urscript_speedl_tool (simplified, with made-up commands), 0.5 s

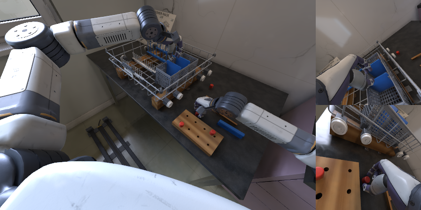R 219 495 335, 0 100 0, -23 0 97, 13, tips 15 28 124, 15 69 125, 6 43 74, -10 40 66, -22 39 59. L 85 281 531, 17 97 17, -69 25 -68, 20, tips 15 -29 125, 23 -64 125, 6 -65 125, -10 -40 66, -21 -39 60. Base. Camera 513, 0 79 62, 100 0 0

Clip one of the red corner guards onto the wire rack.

right: speedl(in_tool([0.000, 0.000, 0.000, 0.00, 0.00, 0.00]), a=5)
right: rq_move(237)
right: set_thumb([0.000, 0.007, 0.000])
right: set_index([0.001, -0.010, 0.000])
right: set_middle([0.000, 0.000, -0.002])
right: set_ring([0.000, 0.000, -0.002])
right: set_little([0.000, 0.000, 0.000])
left: speedl(in_tool([0.000, 0.000, 0.000, 0.00, 0.00, 0.00]), a=5)
left: rq_move(201)
left: set_thumb([0.000, 0.000, 0.000])
left: set_index([0.000, 0.000, 0.000])
left: set_middle([0.000, 0.000, 0.000])
left: set_ring([0.000, 0.000, 0.000])
left: set_little([0.000, 0.000, 0.000])
set_base([0.000, 0.000, 0.000])
